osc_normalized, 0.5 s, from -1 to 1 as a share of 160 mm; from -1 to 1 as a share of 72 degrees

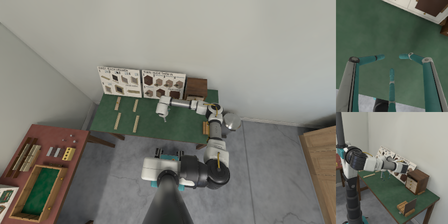R 469 90 87, 24 -1 -97, -19 -98 -4, 50, tips 0 -32 199, 27 16 199, -27 16 199. Base. Camera 37 2 1179, 39 5 -92, 12 -99 0

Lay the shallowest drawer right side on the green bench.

[-0.322, 0.600, -0.184, -0.009, 0.120, 0.109, 0.42, 0.000, 0.000, 0.000, 0.000, 0.000, 0.000, 0.000, 0.000, 0.000, 0.000, 0.000, 0.000]
